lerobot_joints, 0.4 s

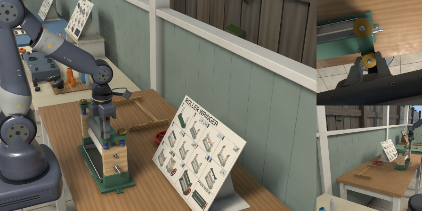R joints 4 8 117 0 54 169, 338 -21 229, 0 0 -100, 11 -99 0, 27. Torso joints 532. Base. Camera 14 -1270 898, 35 84 -41, 92 -39 -1
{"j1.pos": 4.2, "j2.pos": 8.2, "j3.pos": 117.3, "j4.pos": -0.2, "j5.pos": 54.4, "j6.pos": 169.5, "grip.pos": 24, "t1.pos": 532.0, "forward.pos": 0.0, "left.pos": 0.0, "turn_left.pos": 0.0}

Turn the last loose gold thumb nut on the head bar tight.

{"j1.pos": 4.2, "j2.pos": 8.3, "j3.pos": 117.4, "j4.pos": -0.3, "j5.pos": 54.2, "j6.pos": 169.1, "grip.pos": 34, "t1.pos": 531.9, "forward.pos": 0.0, "left.pos": -0.1, "turn_left.pos": 0.0}
